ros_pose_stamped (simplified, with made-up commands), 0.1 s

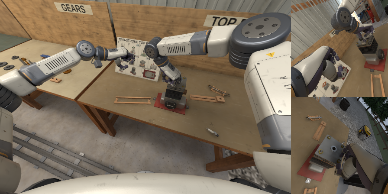R 566 -142 217, 0 0 -100, -39 -92 0, 13, tips 17 27 106, 17 67 108, 6 43 74, -10 40 66, -21 39 59. L 639 84 292, 22 -45 -87, -39 77 -50, 10, tips 18 -29 106, 18 -65 108, 6 -44 74, -10 -40 66, -21 -39 59. Base. Head 0 50. Camera 126 0 633, 64 0 -77, 0 -100 0
right_pose: {position: {x: 0.5659, y: -0.1422, z: 0.2173}, orientation: {x: -0.980, y: 0.198, z: 0.001, w: 0.001}}
right_gripper: {position: 0.0128}
right_thumb: {thumb_x: 0.0170, thumb_y: 0.0271, thumb_z: 0.1064}
right_index: {index_x: 0.0172, index_y: 0.0666, index_z: 0.1081}
right_middle: {middle_x: 0.0064, middle_y: 0.0433, middle_z: 0.0742}
right_ring: {ring_x: -0.0099, ring_y: 0.0404, ring_z: 0.0656}
right_little: {little_x: -0.0213, little_y: 0.0389, little_z: 0.0594}
left_pose: {position: {x: 0.6390, y: 0.0845, z: 0.2920}, orientation: {x: -0.222, y: 0.940, z: -0.252, w: 0.060}}
left_gripper: {position: 0.0103}
left_thumb: {thumb_x: 0.0175, thumb_y: -0.0289, thumb_z: 0.1063}
left_index: {index_x: 0.0177, index_y: -0.0647, index_z: 0.1078}
left_middle: {middle_x: 0.0065, middle_y: -0.0438, middle_z: 0.0740}
left_ring: {ring_x: -0.0102, ring_y: -0.0404, ring_z: 0.0659}
left_little: {little_x: -0.0212, little_y: -0.0388, little_z: 0.0593}
base: {forward: 0.0000, left: 0.0000, turn_left: 0.000}
head: {pan: -0.001, tilt: 0.879}

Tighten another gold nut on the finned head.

right_pose: {position: {x: 0.5659, y: -0.1427, z: 0.2187}, orientation: {x: -0.986, y: 0.164, z: 0.001, w: 0.001}}
right_gripper: {position: 0.0127}
right_thumb: {thumb_x: 0.0175, thumb_y: 0.0269, thumb_z: 0.1064}
right_index: {index_x: 0.0173, index_y: 0.0667, index_z: 0.1080}
right_middle: {middle_x: 0.0064, middle_y: 0.0435, middle_z: 0.0745}
right_ring: {ring_x: -0.0099, ring_y: 0.0402, ring_z: 0.0656}
right_little: {little_x: -0.0207, little_y: 0.0390, little_z: 0.0590}
left_pose: {position: {x: 0.6393, y: 0.0843, z: 0.2919}, orientation: {x: -0.222, y: 0.940, z: -0.251, w: 0.060}}
left_gripper: {position: 0.0105}
left_thumb: {thumb_x: 0.0179, thumb_y: -0.0285, thumb_z: 0.1060}
left_middle: {middle_x: 0.0057, middle_y: -0.0438, middle_z: 0.0737}
left_ring: {ring_x: -0.0103, ring_y: -0.0404, ring_z: 0.0659}
left_little: {little_x: -0.0207, little_y: -0.0388, little_z: 0.0591}
head: {pan: -0.002, tilt: 0.879}
